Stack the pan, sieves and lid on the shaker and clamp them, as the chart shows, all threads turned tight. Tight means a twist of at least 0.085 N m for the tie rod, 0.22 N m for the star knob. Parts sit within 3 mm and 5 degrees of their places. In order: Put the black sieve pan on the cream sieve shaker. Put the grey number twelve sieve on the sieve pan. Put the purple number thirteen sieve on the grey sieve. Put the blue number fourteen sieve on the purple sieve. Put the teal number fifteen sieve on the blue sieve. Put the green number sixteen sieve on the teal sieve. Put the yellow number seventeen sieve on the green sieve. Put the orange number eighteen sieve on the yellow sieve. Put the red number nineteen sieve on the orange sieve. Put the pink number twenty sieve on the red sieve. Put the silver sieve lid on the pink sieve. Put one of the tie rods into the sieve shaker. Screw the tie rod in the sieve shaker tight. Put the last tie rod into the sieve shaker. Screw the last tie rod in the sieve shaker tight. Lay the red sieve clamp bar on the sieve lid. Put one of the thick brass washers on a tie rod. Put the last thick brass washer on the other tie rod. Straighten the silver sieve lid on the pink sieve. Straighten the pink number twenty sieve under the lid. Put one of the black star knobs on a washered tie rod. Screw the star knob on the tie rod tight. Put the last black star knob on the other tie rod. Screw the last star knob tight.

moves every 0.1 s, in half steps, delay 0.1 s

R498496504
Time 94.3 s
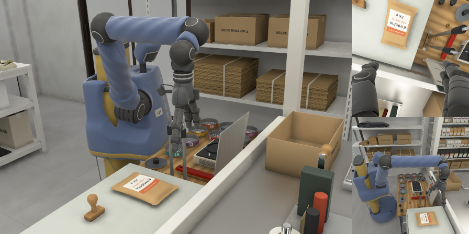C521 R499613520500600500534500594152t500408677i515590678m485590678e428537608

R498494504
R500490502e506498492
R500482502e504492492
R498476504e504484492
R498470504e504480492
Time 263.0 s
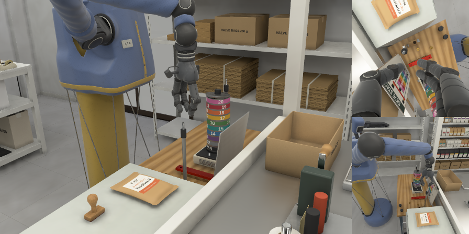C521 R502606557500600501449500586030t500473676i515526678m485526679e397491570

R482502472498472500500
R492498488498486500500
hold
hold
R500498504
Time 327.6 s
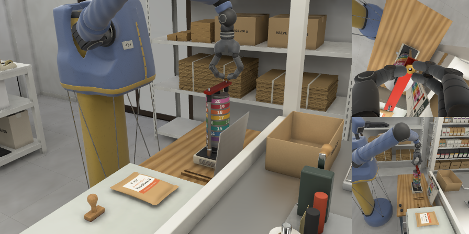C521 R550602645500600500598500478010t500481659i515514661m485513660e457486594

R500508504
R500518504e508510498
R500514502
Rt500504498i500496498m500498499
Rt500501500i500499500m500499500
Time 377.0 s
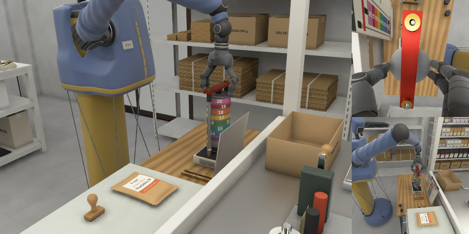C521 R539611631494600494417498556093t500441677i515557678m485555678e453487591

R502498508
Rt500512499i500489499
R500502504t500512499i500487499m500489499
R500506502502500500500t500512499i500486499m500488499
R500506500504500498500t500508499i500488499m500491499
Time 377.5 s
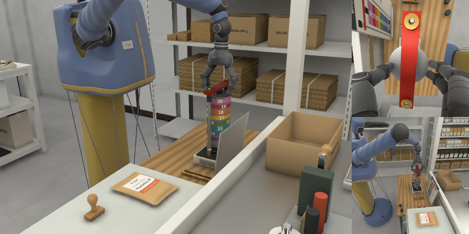C521 R540611631495600493417499556081t500449676i515553678m485550678e453486591

R498508500506500498500t500505500i500491500m500494500
R498510502506498500500t500503500i500493500m500495500e490512486
R498510502506498500500t500502501i500494500m500497500e492512488
R498510502506500500500t500501501i500495500m500498500e490516484
R496512502508500500500e490520482
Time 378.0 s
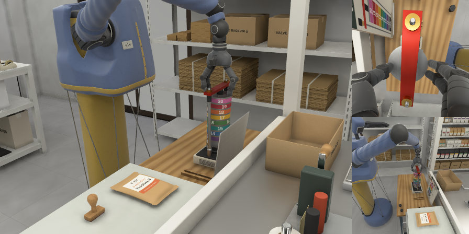C521 R540611631500600496417502556081t500447676i515552678m485550678e450487588

R498514502508500500500t500501501i500496500
R498514502i500497500
Rt500500501m500499500
hold
hold
hold
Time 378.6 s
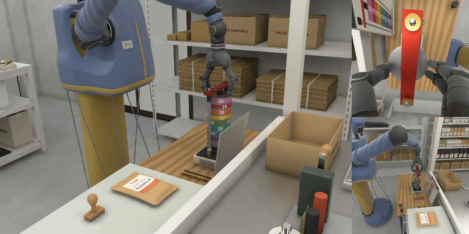C521 R540612631503600498417503556082t500447676i515552678m485550678e446489586

R498508502
R498500502
R500494502
R500490502i500498500
Rt500495500i500502500m500504500
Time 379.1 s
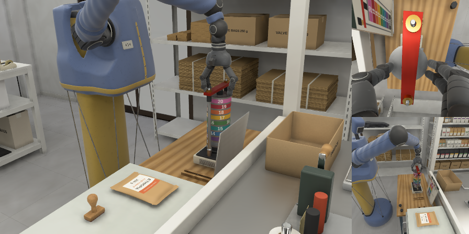C521 R540611631501600499417501556080t500448677i515551678m485549678e446489586

Rt500488500i500511500m500512500
Rt500485500i500517500m500517500
Rt500487500m500514500
hold
Rt500498499
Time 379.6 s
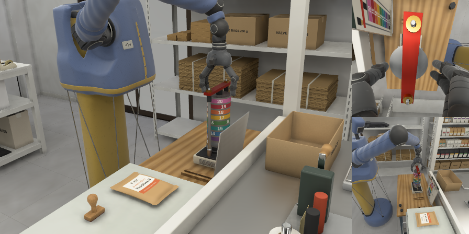C521 R540610631500600500417500556111t500432677i515566679m485565679e447488586

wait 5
R500496502
hold
R502498500
R502498500
R502498500
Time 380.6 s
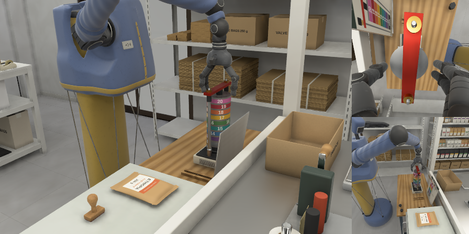C521 R540610630500600500417500556113t500431676i515567678m485567679e447488586

hold
R500498502
R500498500
hold
R500508502
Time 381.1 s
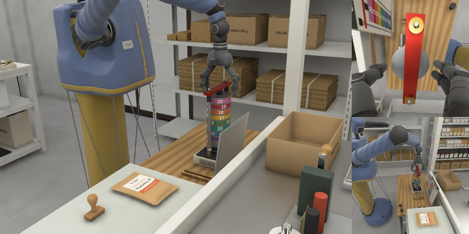C521 R541610630500600500417500556113t500431676i515567678m485567679e447488586

R500518504
R500522504
R500518504
R500510502
R498502502
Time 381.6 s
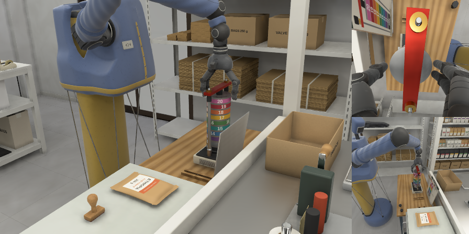C521 R541615629500600500417500556113t500431676i515567678m485567679e448491585

hold
Rt500507501i500497500m500497500
Rt500514501i500489500m500490500
Rt500513500m500489499
Rt500507500i500489500m500489500
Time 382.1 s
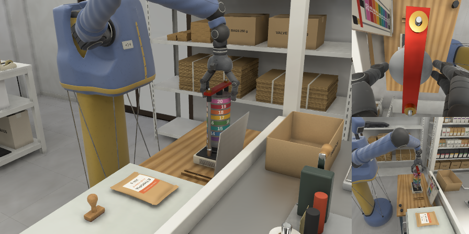C521 R541615629500600500417500556104t500437677i515564678m485564679e448492585

Rt500496500i500499500m500501500
Rt500502500i500495500m500497500
Rt500509500i500491500m500493500
Rt500511500i500490500m500491500
Rt500514500i500486500m500487500
Ri500485500
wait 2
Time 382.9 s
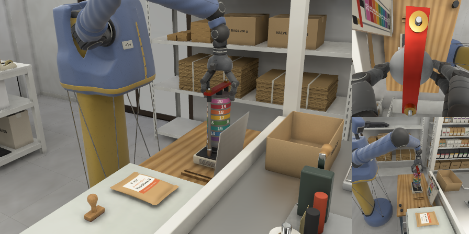C521 R541615629500600500417500556096t500441677i515559678m485558678e448492585

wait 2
R498498502
R494498500
R492498498
R490498498
R490496500
R490496500
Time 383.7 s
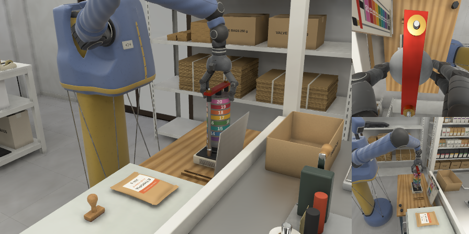C521 R539616629501600500417500556096t500440677i515559678m485557678e447492584

R490498498e494498498
R490498498
hold
hold
hold
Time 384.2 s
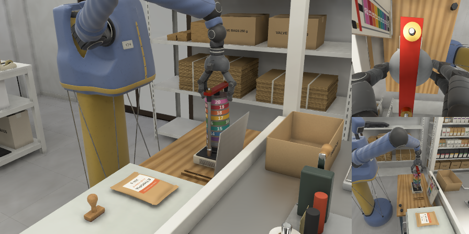C521 R537615628501600500417501556096t500440677i515558678m485557678e445491584

R502498504
R506498506
R508500506
R508498506
hold
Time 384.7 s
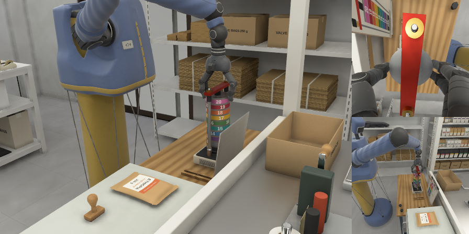C521 R539616628500600500417500556096t500440677i515558678m485557678e446491584

R502498502
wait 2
R500498500
R500498496
R500498494
R500498494
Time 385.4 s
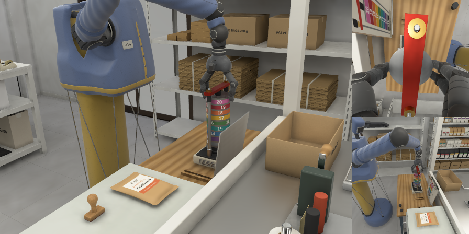C521 R539615628500600500417500556096t500440677i515558678m485557678e446491584

hold
hold
R498498506
R498498508
R498498508
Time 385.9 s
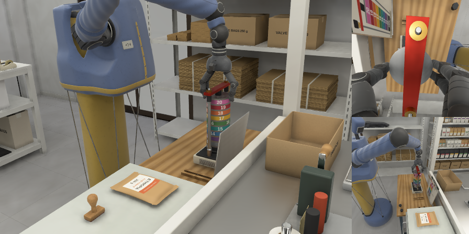C521 R539615627500600500417500556096t500440677i515558678m485557678e446491584

R498498508
hold
Rt500511500i500491500m500493500
Rt500504500i500497500m500497500
Rt500499500i500501500m500501500
R500498504t500498500i500502500m500502500
Rt500497500i500503500m500504500
Rt500496500i500504500m500504500
Rt500496500i500505500m500505500
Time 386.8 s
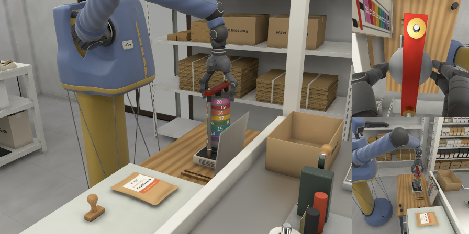C521 R539616628500600500417500556101t500437677i515560678m485559678e446491584

Rt500498500i500503500
hold
hold
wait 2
R498488504t500495500i500505500m500506500
R498478504
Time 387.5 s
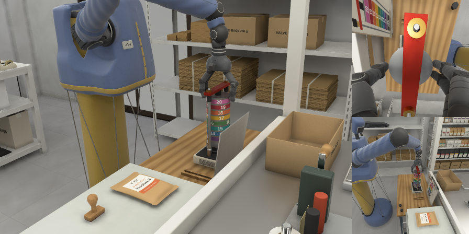C521 R539615628500600500417500556108t500434677i515564678m485564678e447491584

R500462504
R500448504
R500434504e484468512
R500430504e484464514
R498440504
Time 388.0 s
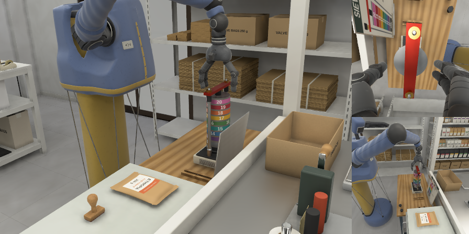C521 R539603628501600500417500556117t500429677i515569679m485569678e443485586

R500458504
R500480502
hold
hold
hold
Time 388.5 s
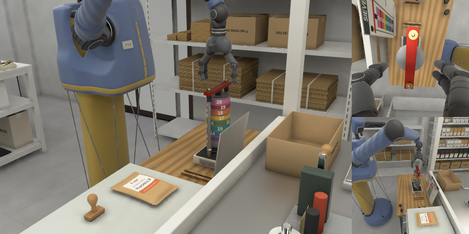C521 R539596628500600500417500556118t500429677i515569679m485569678e441481588

R500512504t500502500i500499500m500498500
R500530504t500505500
R498552502t500501500
R498564502t500503500i500498500e516536486
R500558502t500507500i500495500m500495500e516532490
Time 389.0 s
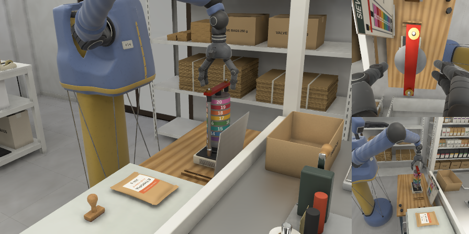C521 R539604628500600500417500556114t500432677i515568678m485568678e443485586

R500542504t500510501i500493501m500493501
R498532506t500497500i500501500m500501500
R498524504
R498514502t500492499i500504499
hold
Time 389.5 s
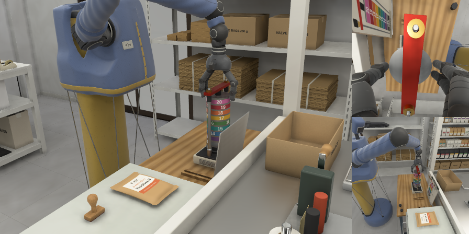C521 R539615628500600500417500556111t500433677i515566679m485567679e446491584

Rt500499500
Rt500507500i500496500m500497500
Rt500514500i500488500m500489500
Rt500512500i500488500
Rt500504500i500490500m500489500
Rt500496500i500498500m500501500
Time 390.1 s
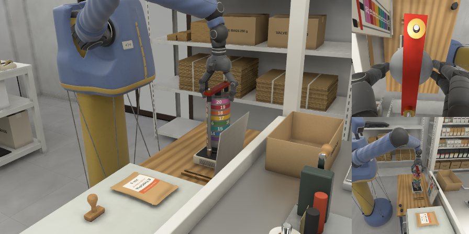C521 R539615628500600500417500556098t500440677i515560678m485560678e446491584

Rt500503500i500494500m500498500
Rt500511500i500491500m500495500
R500498504t500513500m500492500
Rt500516500i500487500m500488500
Ri500486500
hold
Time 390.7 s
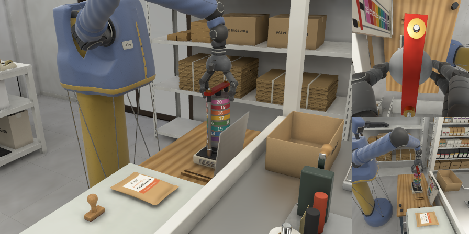C521 R539615628500600500417500556096t500439677i515558678m485557679e446491584

Rm500489499
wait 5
R498498504
R498498506
hold
R500498506
hold
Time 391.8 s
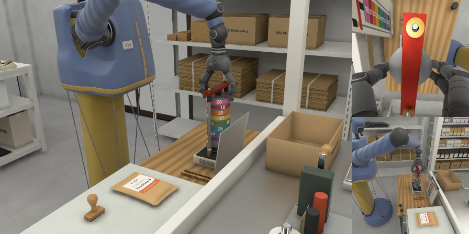C521 R539615628500600500417500556096t500439677i515557678m485556678e446491584

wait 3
Rt500512500i500490500m500493500
Rt500504500i500497500m500497500
R498498504t500499500i500501500m500501500
Rt500498500i500502500m500502500
Rt500497500i500503500m500503500
Rt500496500i500504500m500505500
Rt500496500i500505500m500506500
Rt500498500m500505500
Rt500501500
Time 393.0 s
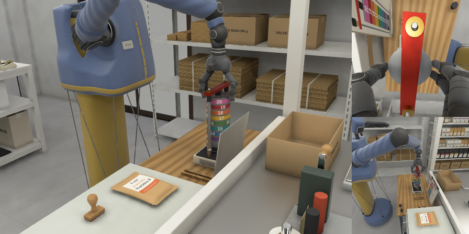C521 R539615629500600500417500556106t500433677i515562678m485561678e446491584

Rt500501500
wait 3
R500490504t500496500i500505500m500505500
R500480504
R500468504
R500458504i500501500
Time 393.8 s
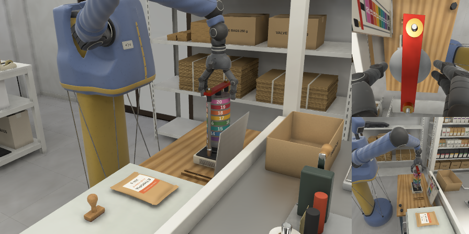C521 R539613629500600500417500556115t500431677i515568678m485568678e446490584

R500440504e484468510
R500426502
R498432504
R498450504
R500474502
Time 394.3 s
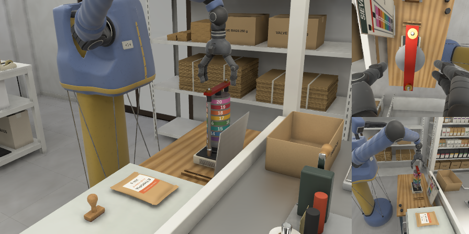C521 R539597629501600500417500556116t500430677i515568678m485569678e442482587

hold
hold
hold
R482490506500496500500
R460484508500492500500t500505500i500496500m500497500
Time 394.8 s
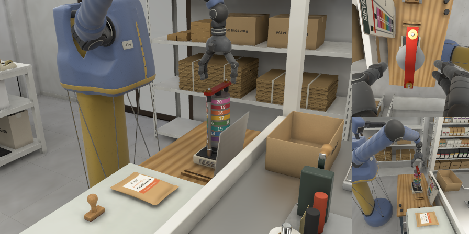C521 R539595629500600500417500555116t500430677i515568678m485569678e441481588

R426492510500484500500t500513500i500489500m500489500e444494480
R400506510500478500500i500488500m500489500e426500470
R388520504500474500500i500488500m500489500e416512462
R388534498500474502500t500504500i500488500m500489500e418524460
R398556496500476502500i500488497m500488499e432538460
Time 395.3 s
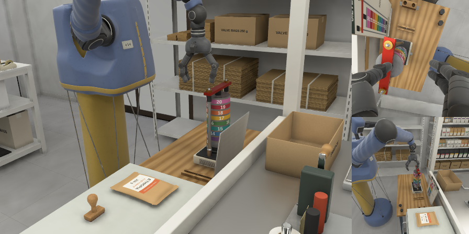C521 R515597630501600500408501539091t500442677i515555678m485556678e424480582

R412576494500478502500t500505500i500488492m500488495e446550458
R420588490500480502500t500507499i500488486m500488488e454558458
R422590488500480502500t500509497i500489485m500487483e452562458
R422590484500482502500t500512490i500496492m500494489e450564460
R422590482500482500500t500512486i500497495m500497493e448566464
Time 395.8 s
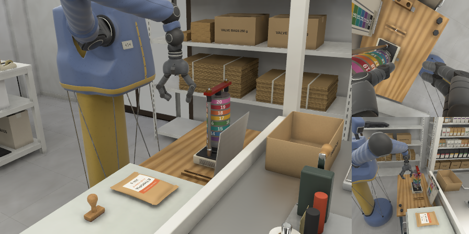C521 R492620626500600500402500520061t500452675i515535663m485535664e409492571

R422590478500480500500t500512489i500500499m500501500e444570466
R424590476500480502500t500506500i500496498m500497498e440570466
R428590472500482500500t500499500i500499499m500499499e434574470
R428590470500482500500t500500495e432576474
R428590468500482500500t500501494e426576478
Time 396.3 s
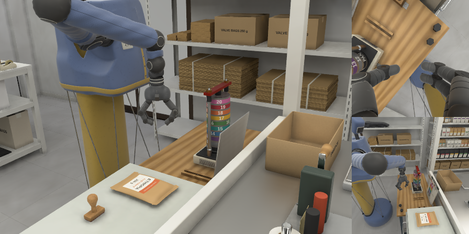C521 R471645619500600500400500502047t500463665i515533660m485533660e394510563

R430588466498482500500t500501499i500498499m500497499
R432588462498482500500t500499501i500501500m500499500
R436586462500482500500t500500499i500499500m500499500
R448576470500486500500i500501501m500501501e428578496
R462560476498490500500t500501498m500501500e436576498
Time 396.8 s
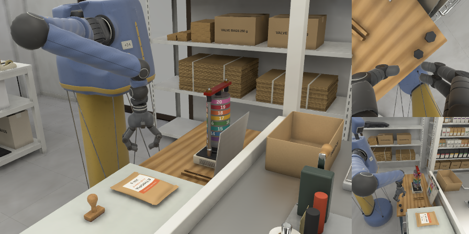C521 R453670608500600501401500485046t500464660i515532660m485532660e375530558

R476540486498494500500e452560500
R488526492e468538500
R496526498e482538500
R498532502e486542500
R498522502
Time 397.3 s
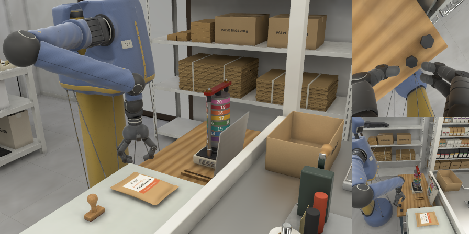C521 R448682605500600500402500481046t500465659i515533660m485533660e366545558

hold
hold
R500496504
R500500502500498500500
R502512498
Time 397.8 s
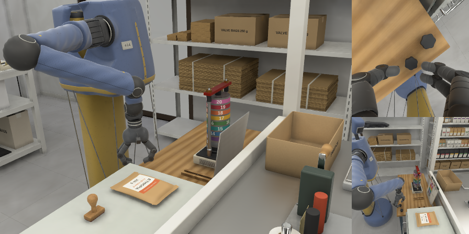C521 R448684605500600500402500481046t500465659i515533660m485533660e365548558

R504526494
R502532496
R500530500e474558502
R500516502
hold
